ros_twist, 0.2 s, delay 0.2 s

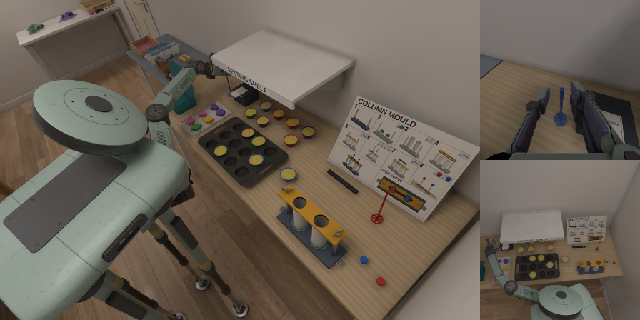R 1002 334 984, 82 -2 -57, -2 -100 0, 36. Base. Camera -51 -628 1764, 49 48 -73, 54 -82 -18

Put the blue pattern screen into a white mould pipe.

twist: {linear: {x: 0.000, y: 0.000, z: 0.000}, angular: {x: 0.00, y: 0.00, z: 0.00}}
gripper: {position: 0.000}
cmd_vel: {linear: {x: 0.000, y: 0.000}, angular: {z: 0.00}}
